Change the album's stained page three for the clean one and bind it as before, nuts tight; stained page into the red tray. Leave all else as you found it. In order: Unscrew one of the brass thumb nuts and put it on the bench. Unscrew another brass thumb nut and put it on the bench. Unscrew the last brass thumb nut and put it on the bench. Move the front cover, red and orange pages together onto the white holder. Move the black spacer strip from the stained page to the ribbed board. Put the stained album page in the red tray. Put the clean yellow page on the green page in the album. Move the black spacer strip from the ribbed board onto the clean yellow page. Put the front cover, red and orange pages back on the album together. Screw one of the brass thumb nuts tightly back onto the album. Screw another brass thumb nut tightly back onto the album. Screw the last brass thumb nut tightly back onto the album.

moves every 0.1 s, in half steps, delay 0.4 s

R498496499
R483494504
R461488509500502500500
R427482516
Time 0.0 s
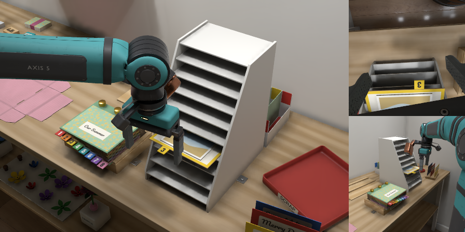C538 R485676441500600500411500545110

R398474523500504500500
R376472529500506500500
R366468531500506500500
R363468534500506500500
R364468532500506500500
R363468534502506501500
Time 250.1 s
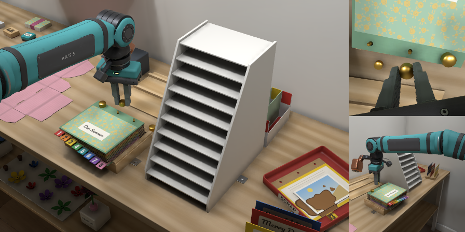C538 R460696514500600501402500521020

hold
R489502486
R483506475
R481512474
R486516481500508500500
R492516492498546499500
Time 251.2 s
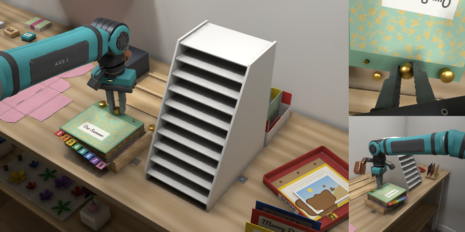C538 R457699510500600500407500537020

R498498499498652499500
R498498499498652499500
R498498499498652499500
R498498499498652499500
R498498499498652499500
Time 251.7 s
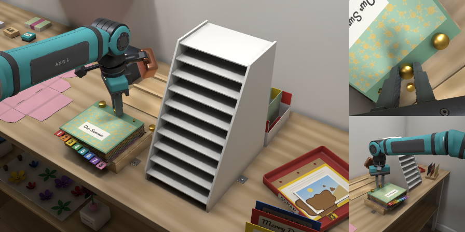C538 R457699510500600500473500596020

R498498499498652499500
R498498499500652500500
R497498501500652500500
R497498501500652500500
R499498502500644500500
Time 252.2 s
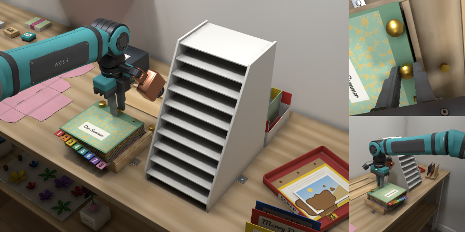C538 R457699510500600500570500572020

R500498500500604500500
R500498500500560500500
hold
hold
hold
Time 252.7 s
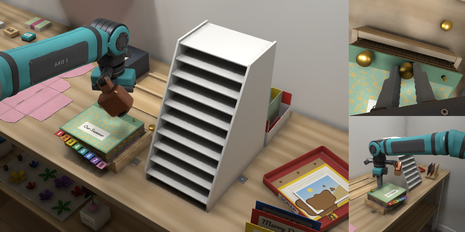C538 R457699510500600500597500477020

hold
R500498500500452500510
R500498500500406500506
R498498499500366500500
R499496497500352500500
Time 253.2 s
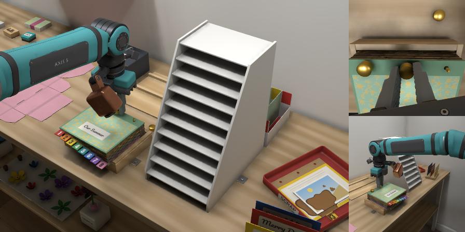C538 R457699510500600500592500461020

R497496497501348498500
R499498497501348498500
R498498499500348500500
R498498499500348500500
R498496499500348500500
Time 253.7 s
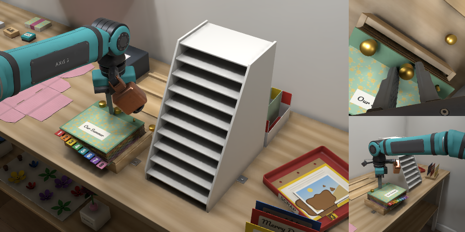C538 R457699510500600500593500538026

R498496499502348501500
R499496497502348501500
R499498497502348501500
R499498497500348500500
R498496499500348500500
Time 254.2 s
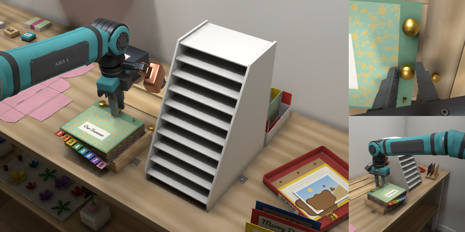C538 R457699510500600499514500599026

R498496499500348500500
R498498499502348501500
R499498497502348501500
R499498497502348501500
R498496499500348500500
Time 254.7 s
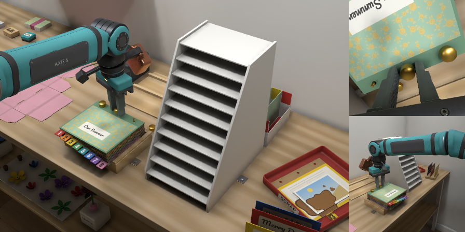C538 R457699510500600500428501569026

R498496499500348500500
R498496499500348500500
R498498499499348502500
R500498500500348500500
R500498500500348500500
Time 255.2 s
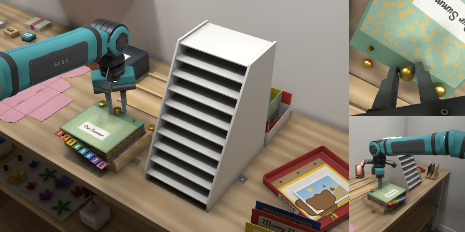C538 R457699510501600500407501462026

R501496498500348500500
R499496497498364499500
R499496497498442499500
R498498499498532499474
R498498499500606500500
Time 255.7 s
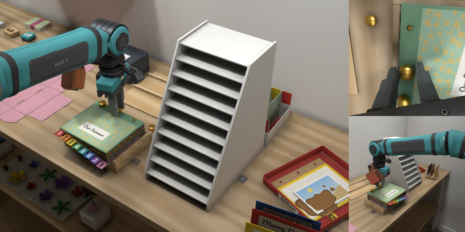C538 R457699510500600501476501403026

R498498499500640500500
R498498499500650500500
R498498499500652500500
R498498499500652500500
R498498499500652500500
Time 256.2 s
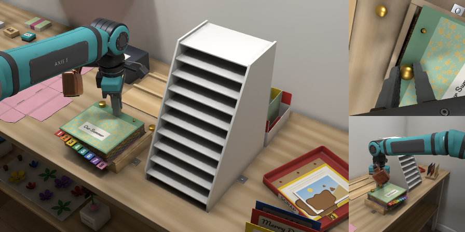C538 R457699510500600500485500401020

R498498499501652498500
R498498499501652498500
R498498499501652498500
R498498499501652498500
R498498499501652498500
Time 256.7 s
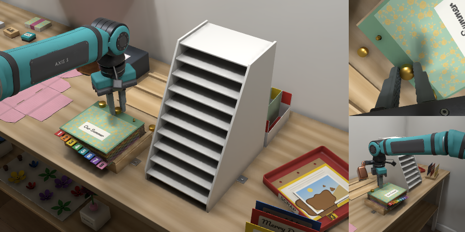C538 R457699510500600500404500473020

R498498499501652498500
R501498498501652498500
R501498498500652500500
R501498498498652499500
R499498497498652499500
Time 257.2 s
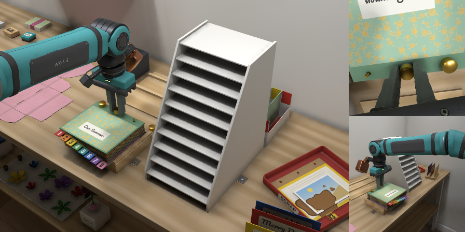C538 R457699510500600500428500570020

R499498497498652499500
R499498497498652499500
R499498497498652499500
R499498497498652499500
R499498497498652499500
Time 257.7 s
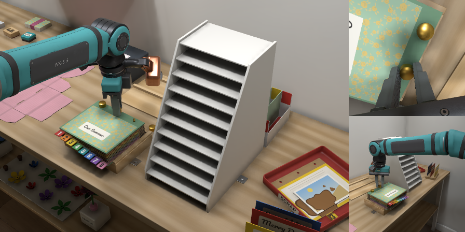C538 R457699510500600500514500599020

R499498497498652499500
R499498497498652499500
R499498497499644502500
R499498497499606502500
hold
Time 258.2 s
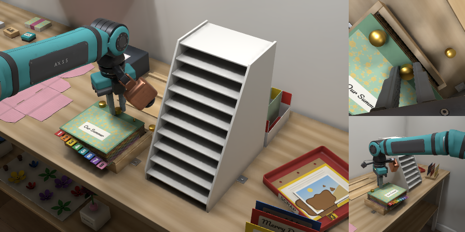C538 R457699510500600501593499538020

R499498497500524500500
hold
hold
hold
hold
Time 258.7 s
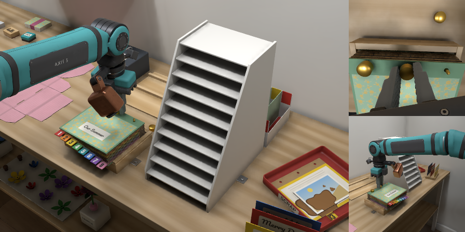C538 R457699510500600500592500462020

R499498497500452500510
R499498497500406500506
R499498497500366500500
R498496499500352500500
R498496499500348500500
R498496499500348500500
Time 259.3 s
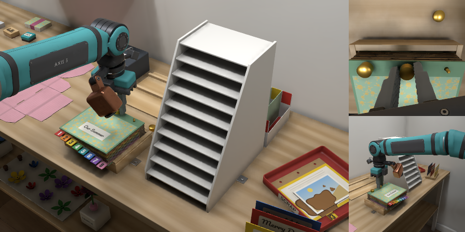C538 R457700510500600500595500470030

R498498499500348500500
R498498499500348500500
R498498499500348500500
R498498499501348498500
R499498497502348501500
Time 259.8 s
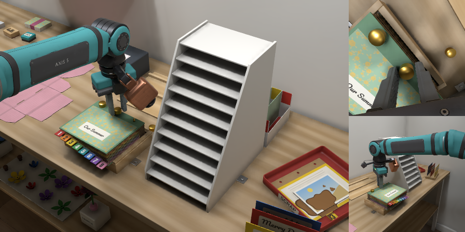C538 R457699510500600500583500556026

R499498497502348501500
R499496497502348501500
R498496499502348501500
R498496499500348500500
R498498499500348500500
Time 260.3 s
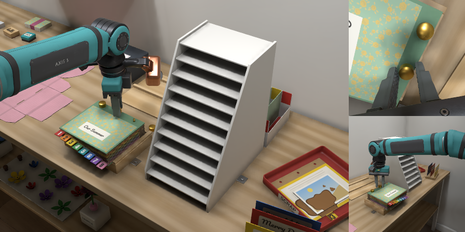C538 R457700510500600500493500600026

R498498499500348500500
R499498497502348501500
R499496497502348501500
R499496497500348500500
R498496499500348500500
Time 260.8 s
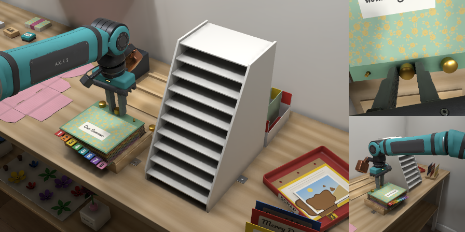C538 R457699510500600500410500544026

R498498499500348500500
R498498499499348502500
R498498499499348502500
R498498499500348500500
R500498500500364500500
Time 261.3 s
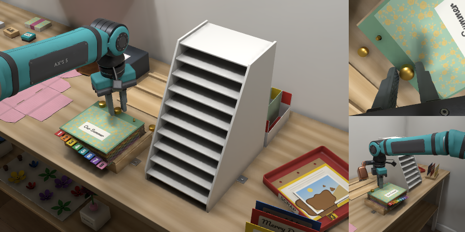C538 R457699510501600500423501436026

R499496497500442500500
R499496497498532499474
R498498499498606499500
R498498499500640500500
R498498499500650500500
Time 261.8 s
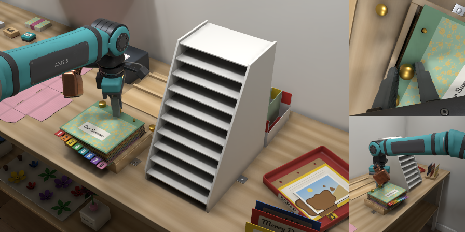C538 R457700510500600500506500400026

R498498499500652500500
R498498499500652500500
R498498499501652498500
R498498499501652498500
R498498499501652498500
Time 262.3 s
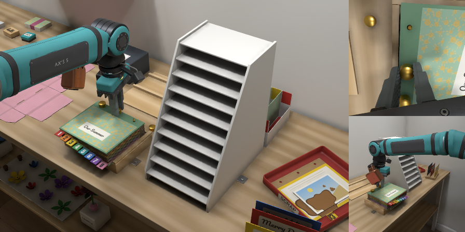C538 R457699510500600500456500410020

R498498499501652498500
R498498499501652498500
R498498499501652498500
R500498500501652498500
R500498500500652500500
